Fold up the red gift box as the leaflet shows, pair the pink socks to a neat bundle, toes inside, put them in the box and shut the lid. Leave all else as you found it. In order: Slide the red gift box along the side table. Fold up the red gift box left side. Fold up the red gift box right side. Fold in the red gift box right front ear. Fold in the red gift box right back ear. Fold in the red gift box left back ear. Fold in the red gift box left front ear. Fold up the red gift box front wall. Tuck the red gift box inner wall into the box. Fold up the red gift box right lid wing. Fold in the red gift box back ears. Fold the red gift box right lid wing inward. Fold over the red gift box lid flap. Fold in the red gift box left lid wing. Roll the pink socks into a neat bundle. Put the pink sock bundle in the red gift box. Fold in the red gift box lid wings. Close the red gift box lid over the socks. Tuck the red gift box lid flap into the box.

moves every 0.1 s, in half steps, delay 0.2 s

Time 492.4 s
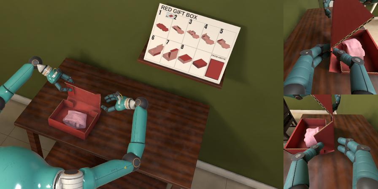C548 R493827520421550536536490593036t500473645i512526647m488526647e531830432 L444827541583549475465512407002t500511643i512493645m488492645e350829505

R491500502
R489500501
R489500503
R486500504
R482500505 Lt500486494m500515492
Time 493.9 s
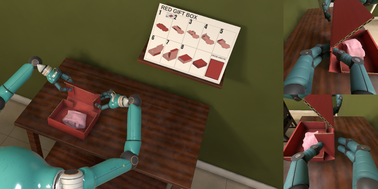C548 R485827523421550535535490593036t500473645i512526647m488526647e529831435 L444827541583549475465512407001t500511643i512493645m488493645e350829505

R487500509t500499500i500495500m500495500
R489500509t500498500i500495500m500495500
R489500509i500495500m500495500
R489500509i500495500m500495500
R489500507i500495500m500495500
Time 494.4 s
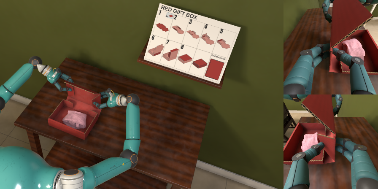C548 R482827525421550535535490593026t500475645i512519647m488519647e528831436 L444827541583549475465512407001t500511644i512493645m488493645e350829505

R489500507i500495500m500495500
R491500510i500499500m500499500
R491500510t500513496i500492496m500492496
R491500508t500525490i500484492m500484492
R493500504t500532485i500478489m500478489
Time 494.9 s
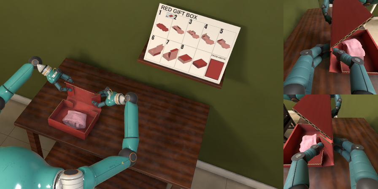C548 R480826527421550536535490593023t500474645i512514647m488514647e526830438 L444827541583549475465512407001t500511644i512493645m488493645e350829505

Rt500525488
Rt500515494i500486495m500486495 Lt500482491i500519490m500519490
Rt500514494i500487495m500487495 Lt500483492i500518490m500518490
Rt500517492i500485494m500485494 Lt500480490i500520489m500521489
Rt500521489i500483492m500483492 Lt500477488i500522487m500523487
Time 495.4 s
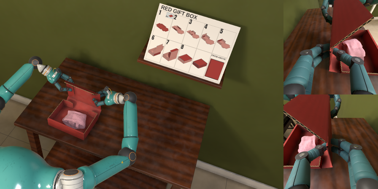C548 R479826527421550536536490593002t500487642i512506643m488506643e526830439 L444827541583549475465512407001t500511644i512493645m488493645e350829505

hold
Rt500523488i500482491m500482491
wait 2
R501500498t500512495i500490496m500491496 L498500499t500488495i500512495m500512495
R503500497t500499500i500499500m500499500 L496500501t500500501i500501500m500501500
R511500493t500498500i500501500m500501500 L489502503t500501500i500499500m500499500
R516500490t500498500i500503500m500503500 L482502503t500502499i500498499m500498499
R518500489t500498499i500504499m500504499 L478500504t500503499i500496499m500497499
R518500489t500492500i500513500m500513500 L478500504t500508500i500490500m500490500
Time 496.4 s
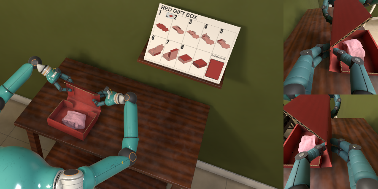C548 R480826527421550536536490593005t500484643i512506645m488506644e526830438 L443827541583549475465512407005t500513645i512492646m488491646e349829505

R518500489t500488501i500517501m500517501 L480500504t500514500i500484500m500483500
R518500489t500486502i500518501m500518501 L480500504t500515500i500483500m500482500
R517500491t500488502i500510501m500509501 L482500505i500490501m500490501
R517500491i500503501m500502501 L482500505t500503501i500497501m500498501
R517500493t500500501i500499501 L482500505t500498501i500501501
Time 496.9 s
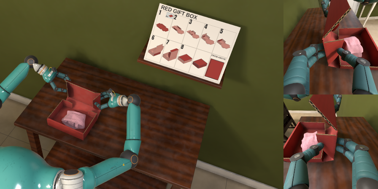C548 R484826524421550536536490593035t500471644i512524646m488524645e529831435 L437827542583549475465512407034t500527645i512476645m488476646e346830504

R517500493t500504500 L484500506t500495501
R515500492t500507500 L484500506
R517500493t500506500i500499500 L481500507i500501500
R517500493 L481500507
R515502492 L484500506
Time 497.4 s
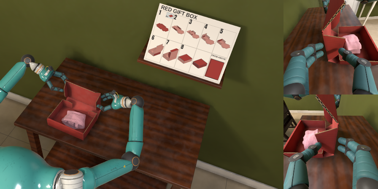C548 R489826521421550536536490593040t500470646i512527647m488526646e530830433 L432827544583549475465512407037t500528646i512473647m488473647e343829504

R510502495t500501500
hold
L500500500
hold
R498500501t500504500i500496500m500496500 L501500502499500502500
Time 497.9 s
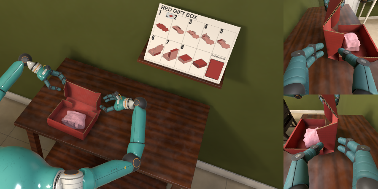C548 R492827520421550536536490593036t500473646i512526647m488526646e531830432 L429827545583549475465512407036t500527646i512474647m488474647e342829504

R492500506495502503500t500505500i500495500 L515500519493502504500
R484500512488506505500t500505500i500495500m500496500 L528500533486506504500
R473502519491504503500t500505500i500495500m500496500 L529500530489504503500
R466500523t500505500i500495500m500496500 L519500518
R460498523t500505500i500495500m500496500
R460498523t500505500i500499500m500496500 L501498502502500501500
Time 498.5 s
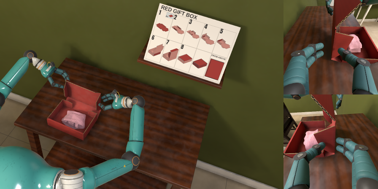C548 R489827522421550535538496592026t500478646i512521647m488522646e530830434 L434827550581549469462504408036t500527646i512474647m488474647e351823506

R465500519t500505500m500496500
R473500515t500499500m500495500 L502500501
R481500509t500505498i500494498m500496499
R489500507t500517492i500484495m500487495
Rt500529484i500477490m500480490
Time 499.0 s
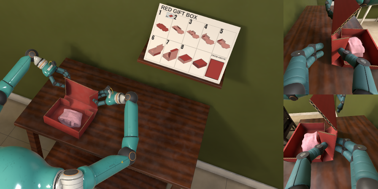C548 R480827528421550535538496592018t500484646i512519647m488517647e525830440 L435827551581550469462505408036t500527646i512474647m488474647e353822507

Rt500529483i500476489m500479489
Rt500523486i500478490m500481491
Rt500521488i500481492m500485494 Lt500500499
hold
hold
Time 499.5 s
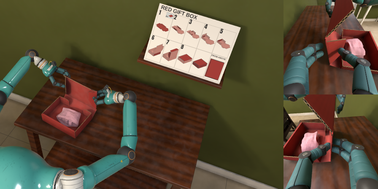C548 R478827529421550535538496592000t500493641i512510644m488508643e525830441 L435827551581550469462505408037t500527646i512474647m488474647e353822507

Rt500522487m500484493
Lt500499500
Ri500480491 L498500501t500504500i500495500m500495500
L488498507t500514500i500486500m500487500
Rt500520488i500482492m500486493 L473494513t500526500i500479500m500479500
Rt500519489i500483493m500486494 L456492516506506502500t500529499i500474500m500474500
Rt500515493i500487495m500490496 L443492514511510505500t500527500i500472500m500472500
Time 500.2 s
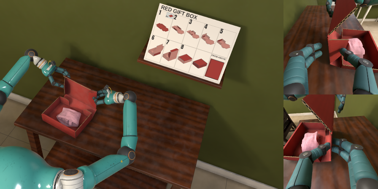C548 R478827529421550535538496592000t500493642i512510644m488508644e525830440 L433827552581550469462505408052t500536645i512466647m488467647e353821507

L444492504519516508500t500524500i500472500m500474500
Rt500515492 L450494491522518509500t500515501m500484500e471484500
Rt500517491i500486494m500489495 L462496480522520509500i500489499m500489499e467488498
L470500474522520509500t500504499m500495499e470496497
L477500472522520509500t500502500
